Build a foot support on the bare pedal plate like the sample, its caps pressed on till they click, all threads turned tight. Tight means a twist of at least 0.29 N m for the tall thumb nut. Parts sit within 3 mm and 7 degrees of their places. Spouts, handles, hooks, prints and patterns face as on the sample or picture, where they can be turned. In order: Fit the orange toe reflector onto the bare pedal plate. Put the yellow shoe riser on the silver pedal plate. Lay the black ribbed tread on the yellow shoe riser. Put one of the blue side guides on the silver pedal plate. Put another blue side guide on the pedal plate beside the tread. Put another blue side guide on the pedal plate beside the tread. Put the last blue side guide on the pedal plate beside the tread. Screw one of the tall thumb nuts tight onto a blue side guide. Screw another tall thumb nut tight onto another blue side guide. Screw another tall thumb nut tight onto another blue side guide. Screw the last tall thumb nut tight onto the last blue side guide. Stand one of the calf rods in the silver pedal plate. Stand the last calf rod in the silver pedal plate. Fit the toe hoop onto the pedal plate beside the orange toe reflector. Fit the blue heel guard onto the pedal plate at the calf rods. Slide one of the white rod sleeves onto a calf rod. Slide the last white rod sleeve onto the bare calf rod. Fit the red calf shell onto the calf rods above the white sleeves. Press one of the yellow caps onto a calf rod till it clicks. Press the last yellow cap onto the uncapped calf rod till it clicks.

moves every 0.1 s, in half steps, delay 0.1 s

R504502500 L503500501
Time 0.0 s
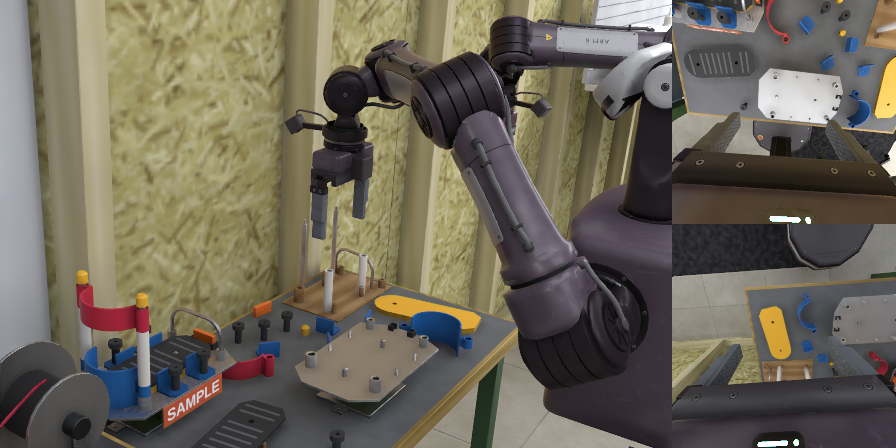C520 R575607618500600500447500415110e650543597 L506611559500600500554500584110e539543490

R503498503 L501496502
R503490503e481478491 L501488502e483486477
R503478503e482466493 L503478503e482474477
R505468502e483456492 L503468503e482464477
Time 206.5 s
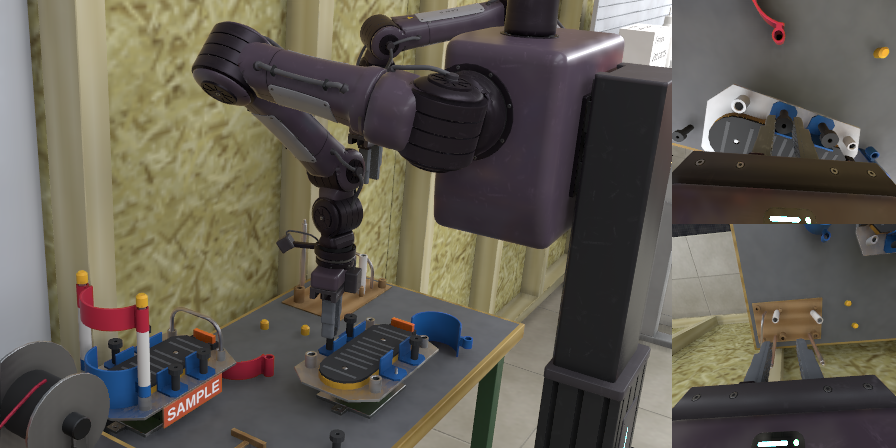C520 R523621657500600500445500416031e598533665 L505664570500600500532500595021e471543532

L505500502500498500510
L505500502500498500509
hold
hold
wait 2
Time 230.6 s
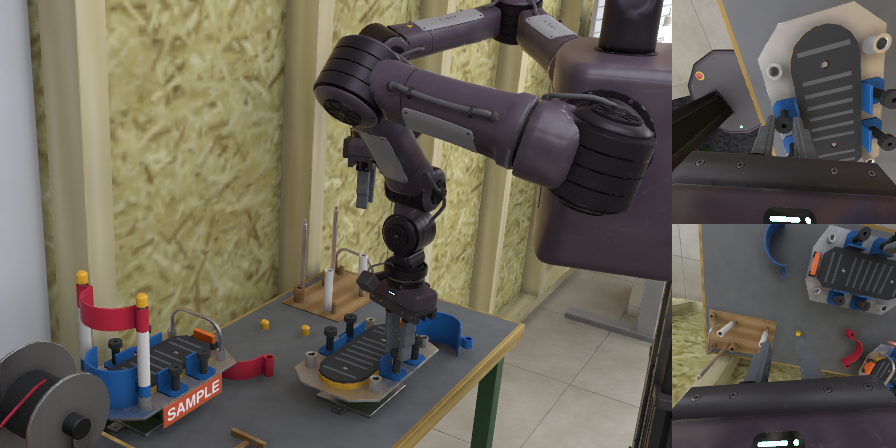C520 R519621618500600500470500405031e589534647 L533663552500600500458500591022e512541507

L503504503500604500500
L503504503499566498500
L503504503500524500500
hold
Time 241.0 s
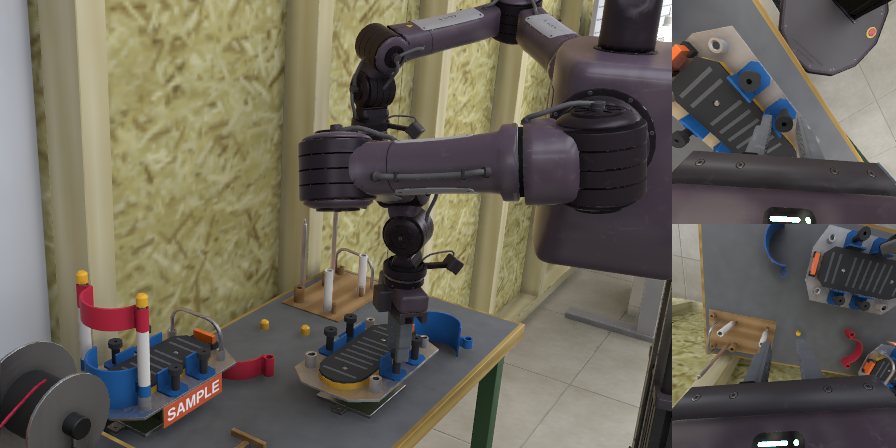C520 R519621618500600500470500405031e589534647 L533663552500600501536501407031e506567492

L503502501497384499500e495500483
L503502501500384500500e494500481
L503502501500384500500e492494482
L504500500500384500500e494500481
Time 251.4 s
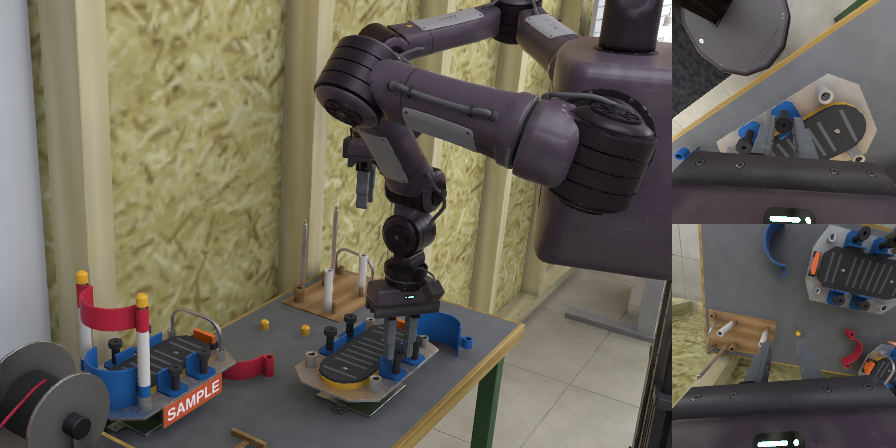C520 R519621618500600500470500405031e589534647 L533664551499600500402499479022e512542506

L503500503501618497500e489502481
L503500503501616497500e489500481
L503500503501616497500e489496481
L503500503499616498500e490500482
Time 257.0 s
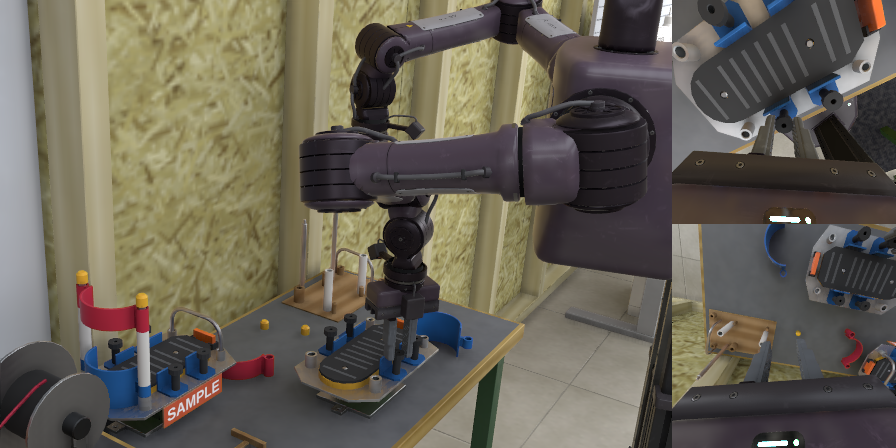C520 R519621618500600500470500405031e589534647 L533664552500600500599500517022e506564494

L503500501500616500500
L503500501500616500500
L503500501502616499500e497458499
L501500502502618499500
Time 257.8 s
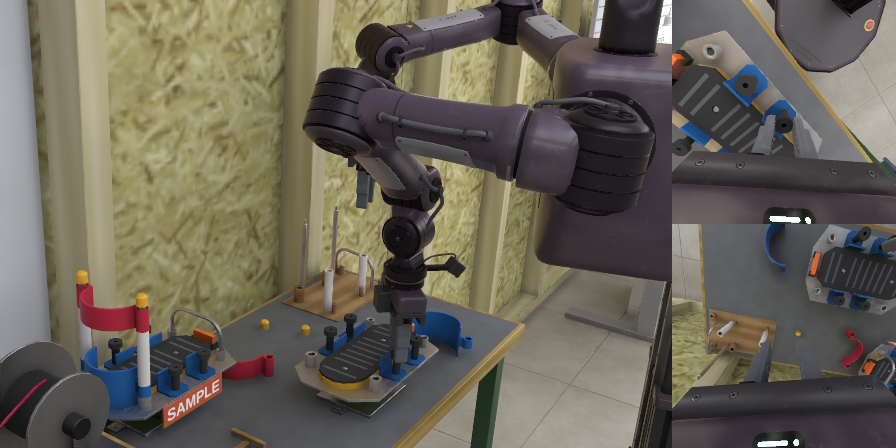C520 R519621618500600500470500405031e589534647 L533664552500600500508500400022e508550501

L503500503500616500500
L503500503502616499500e503476497
L503500503502616499500e493494483
L503500503500616500500e489502481
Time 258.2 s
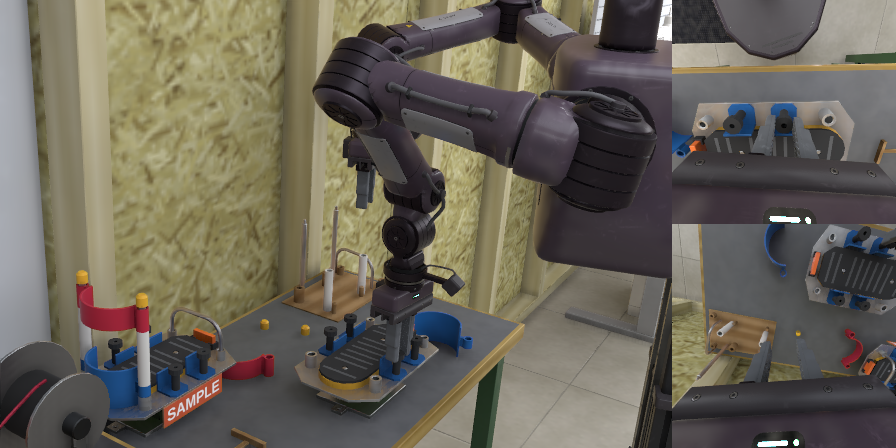C520 R519621618500600500470500405031e589534647 L533664552500600500428500431022e512542506

L503500503500616500500e491498484
L503500501500618500500e490498482
L503500501500618500500e489500481
L503500501500616500500e490502482
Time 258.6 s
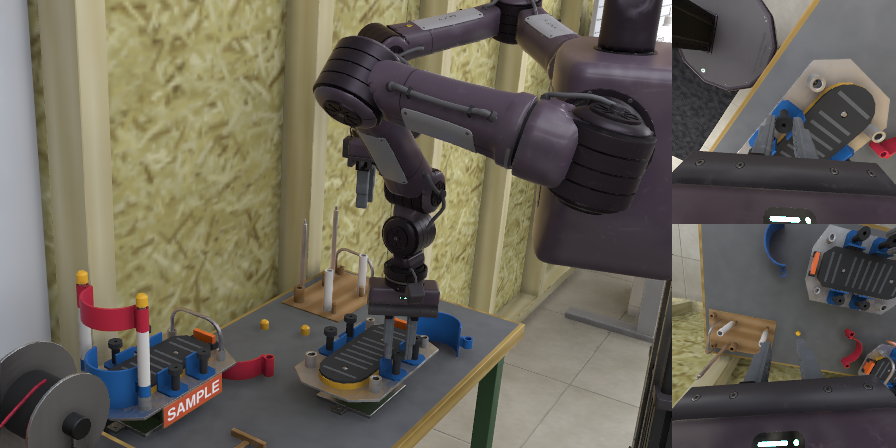C520 R519621618500600500470500405031e589534647 L533664552500600500403500523022e512542506

L503500503500616500500e491496484
L503500503500616500500e491498484
L503500503500618500500e490498482
L503500501500618500500e495492489
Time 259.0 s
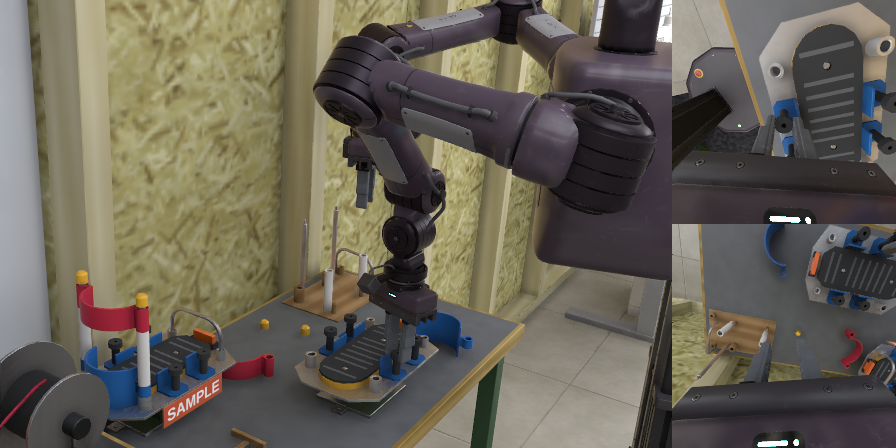C520 R519621618500600500470500405031e589534647 L533664552500600500446500584022e512542506

L503500501500608500500
L503500501500566500500
L503500501500526500500
hold
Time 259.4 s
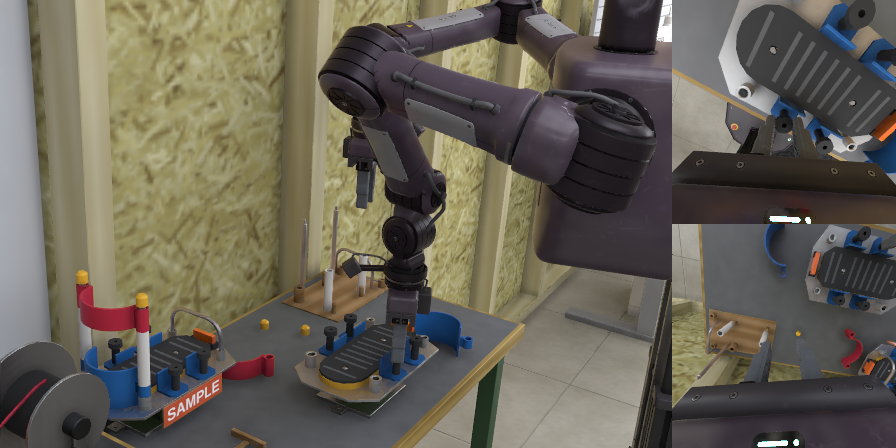C520 R519621618500600500470500405031e589534647 L533664552500600500515500599022e513539508

hold
L503500501500500500510
L503500501500500500509
hold
hold
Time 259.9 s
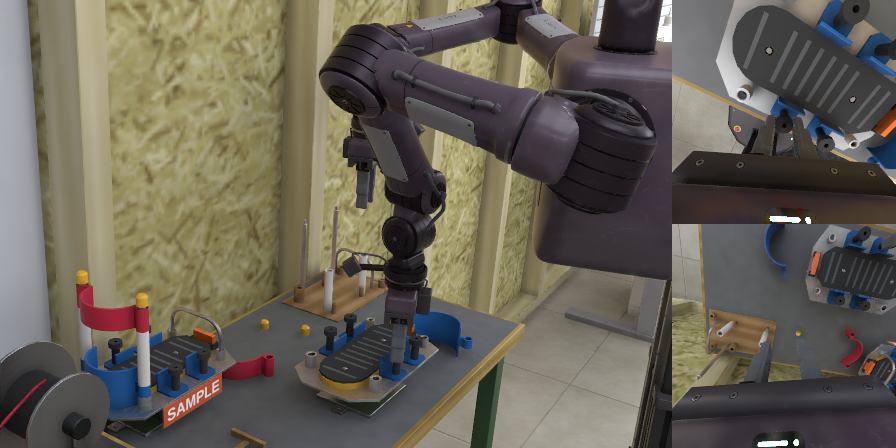C520 R519621618500600500470500405031e589534647 L533664552500600500518500598022e513539508

hold
hold
L503502503500492500500
L503502503500454500500
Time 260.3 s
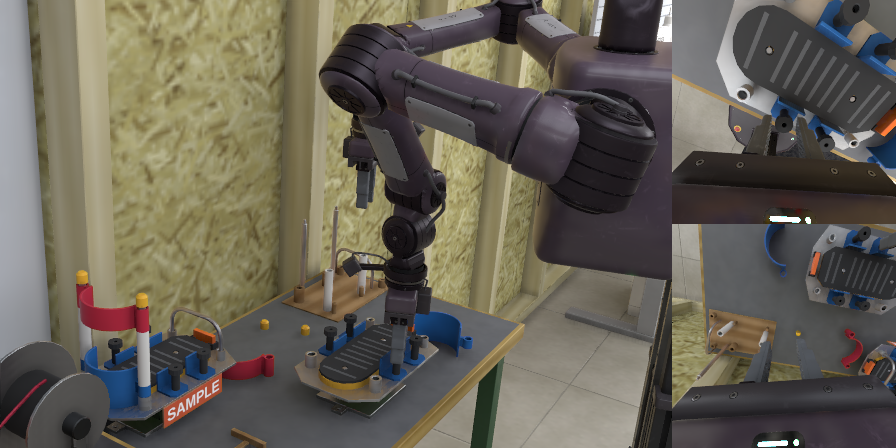C520 R519621618500600500470500405031e589534647 L533664552500600500517500599031e513539508

L503502501498412501500
L500502500498394501500
L501502502500390500500
L503502501500390500500
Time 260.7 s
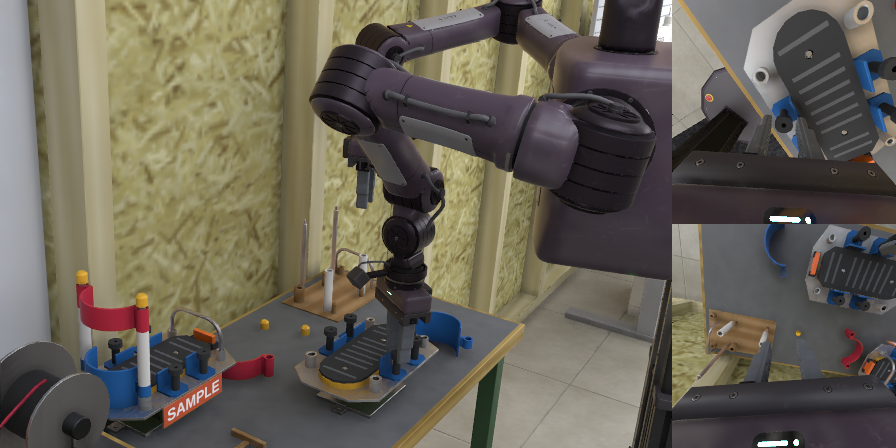C520 R519621618500600500470500405031e589534647 L533664552500600500454500589031e510545505

L503502501500390500500
L503500503500390500500
L503500503500390500500
L503502501498390501500
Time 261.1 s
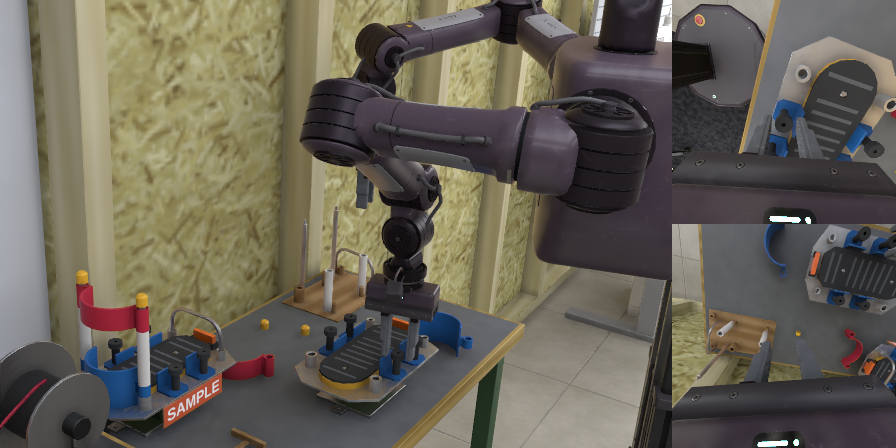C520 R519621618500600500470500405031e589534647 L533664552500600501403500525031e507553499

L503502501498398501469
L501502502500438500500
L503502501500478500500
hold
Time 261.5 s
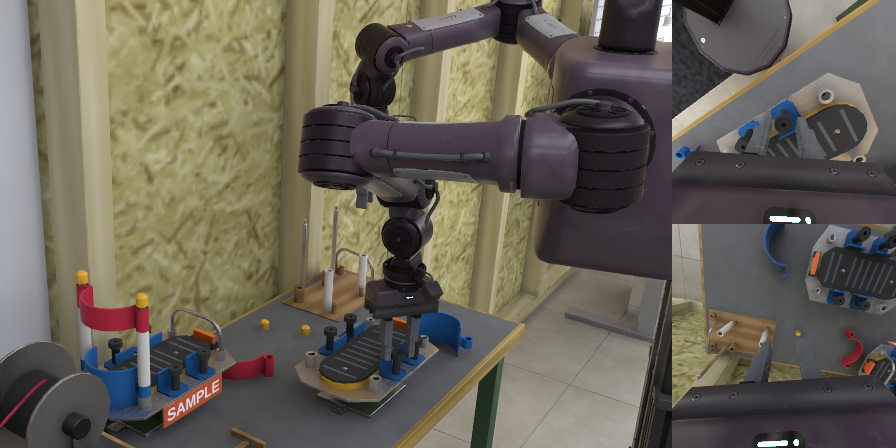C520 R519621618500600500470500405031e589534647 L533664552501600500406501467031e506560495

hold
hold
hold
hold
L502500504500550500500e496474495
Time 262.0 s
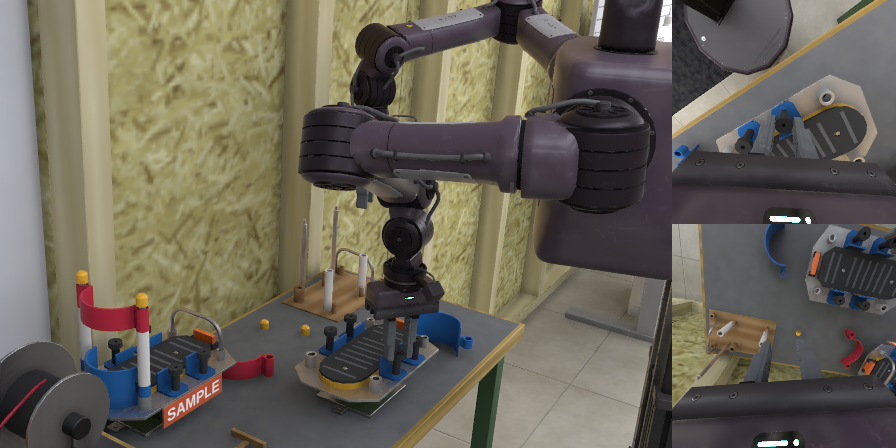C520 R519621618500600500470500405031e589534647 L533664552501600500406501466022e506560495

L502500504501600502500
L502500504501620502500
L503500503501614502500
L503500503500574500500
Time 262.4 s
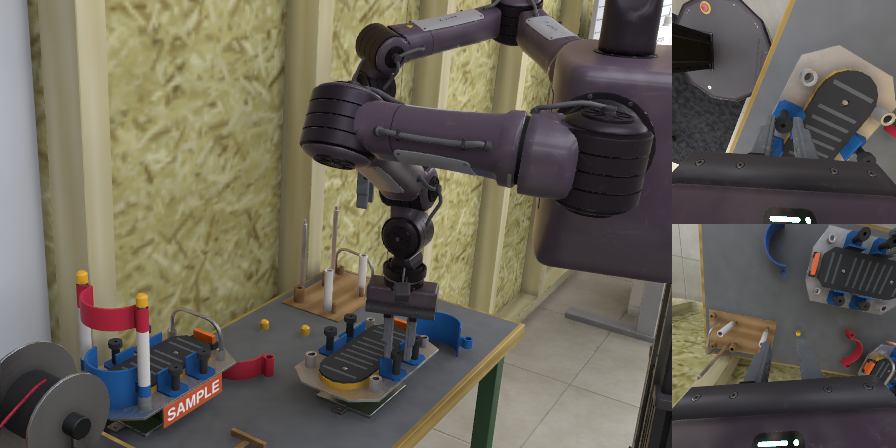C520 R519621618500600500470500405031e589535647 L533664552500600500405500532022e507554499

hold
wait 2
L503500501500506500510
hold
hold
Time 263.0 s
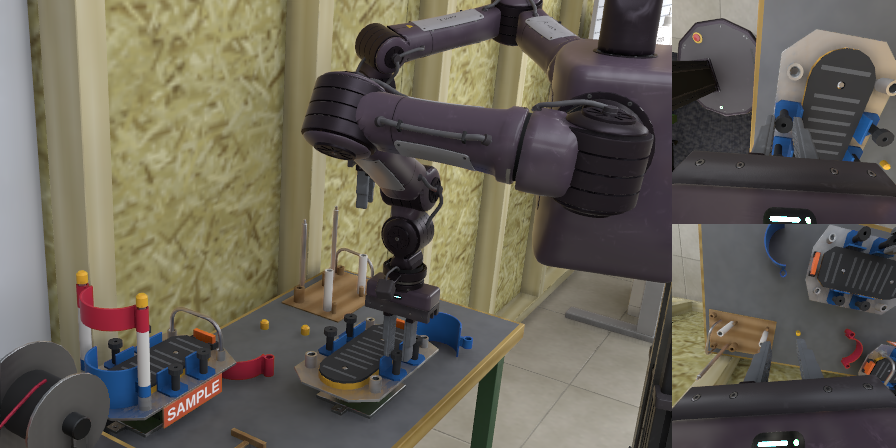C520 R519621618500600500470500405031e589535647 L533664552500600500413501550022e508552500

hold
hold
hold
hold
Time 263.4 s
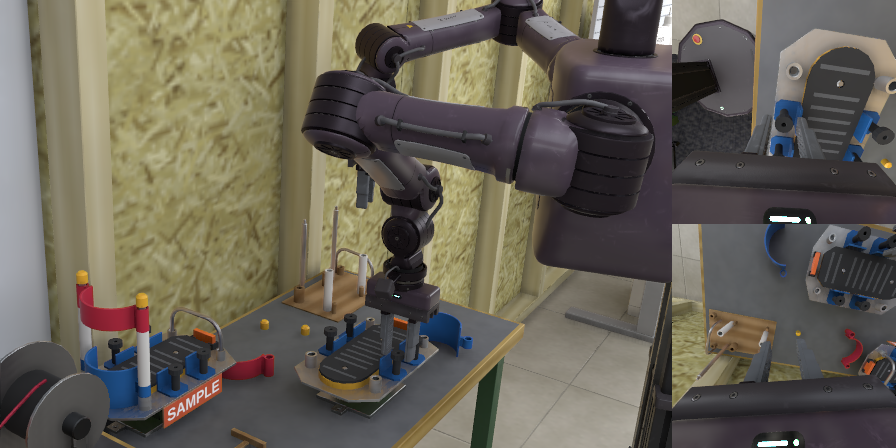C520 R519621618500600500470500405031e589534647 L533664552500600500414501551032e508551500

hold
R496508515500502500500 L503492501
R483516531500506500505 L499482498
R463528555500512500500 L487474486501496502500
R444538578500516500500e429504476 L476470469500490500500
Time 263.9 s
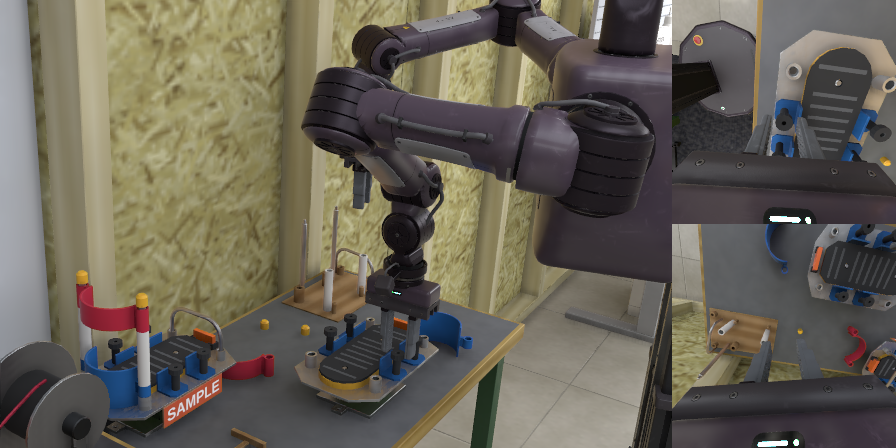C520 R517622621500600500468500405031e587535646 L533662551500600500415500552032e508550500

R435546591500518500500e417510468 L458464448500482500500
R430548595500520500500e406522460 L443458433500476500500
R434548594501520502500e402534453 L436454423500474500500
R439540585501516502500e403540446 L434454417500474500500
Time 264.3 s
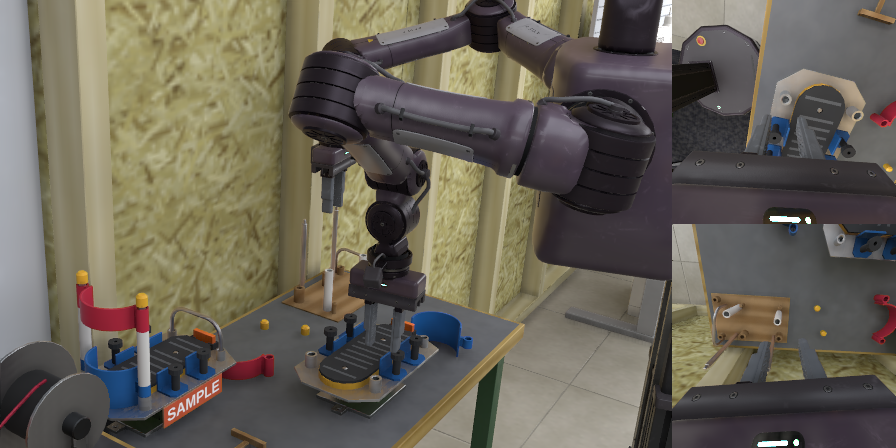C520 R502632639501600499455500410036e575538642 L523654540500600500409500541032e504543485

R460530563501512502500e416534447 L436454417498474501500
R477518538501508502500e437526455 L437454418498474501500
R493508518 L437454418498472501500
L435452419500472500500
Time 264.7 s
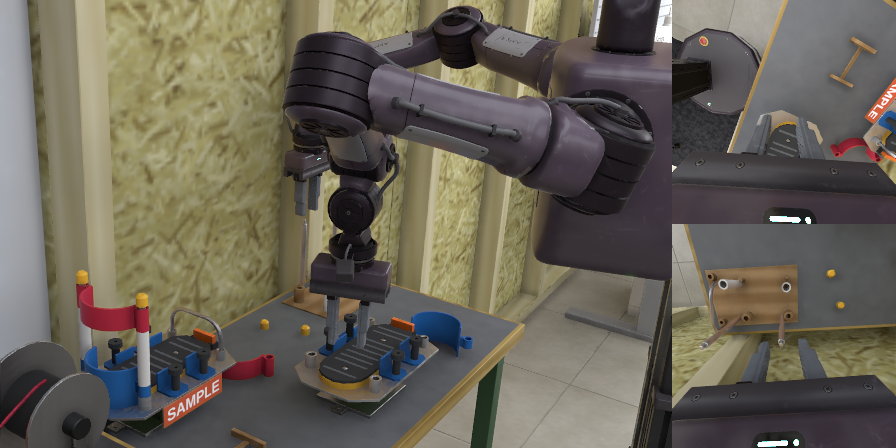C520 R491638653500600499447500415036e562545634 L506642519500600501402500519032e506533455

L435452419500474500500
L434454417497474499500
R505502502 L432454418497472499500e536492426
L434454422498472501500e534494437
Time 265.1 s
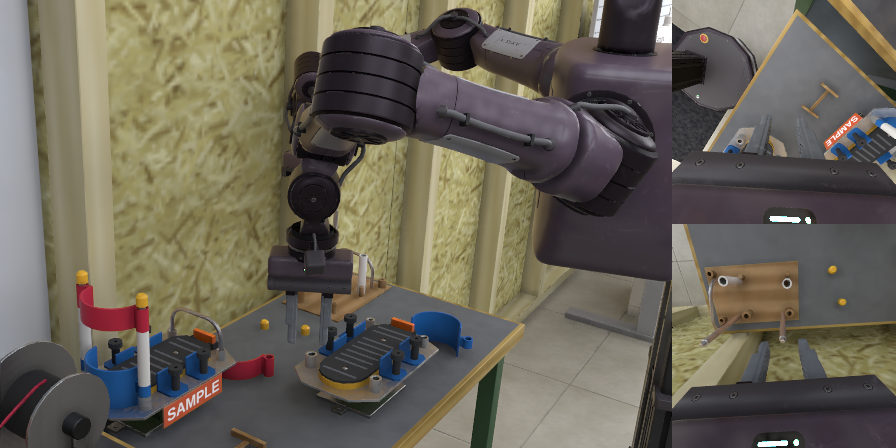C520 R491638653500600500447500415036e562545635 L493632503500600501400500501032e512531439

L441458428498476501500e529498451
L451466436498480501500e521502467
L466474456498486501500
L481484476500490500500
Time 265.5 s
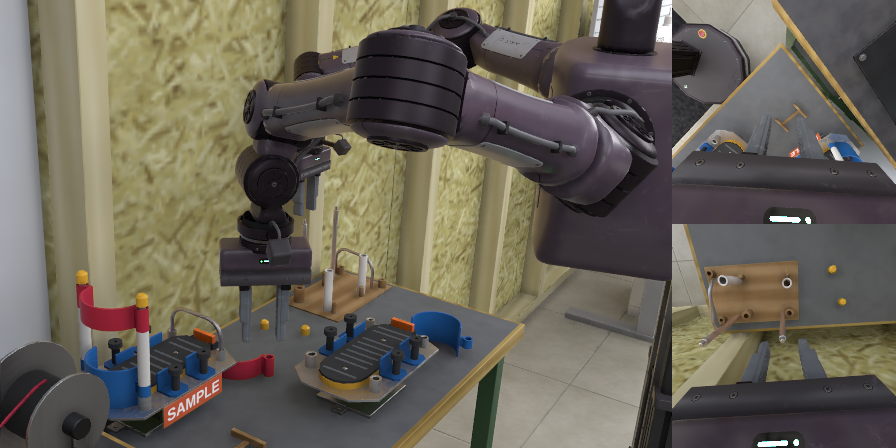C520 R491639653500600500447500415036e562545634 L480623486500600500402500482032e520529428

L494492492
L502498499
hold
L503502503
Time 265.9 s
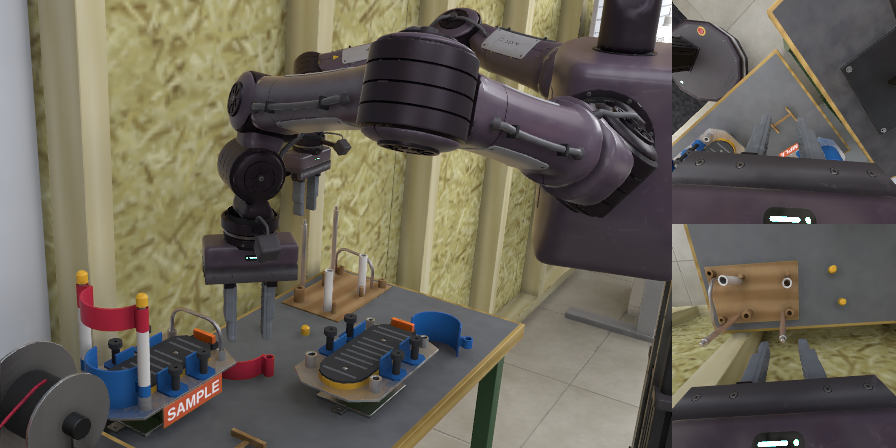C520 R491638654500600500447500415036e562545634 L477621482500600501402500478032e521529426

hold
hold
L504500505
hold
hold
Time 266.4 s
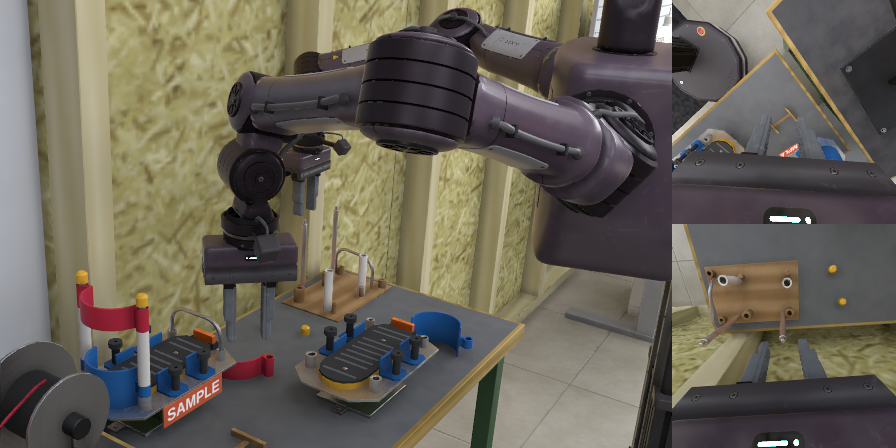C520 R491638654500600500447500415036e562545634 L477621482500600500402500478032e521529426

hold
R507520501
R508542503
R508564503e465554474
R507574501
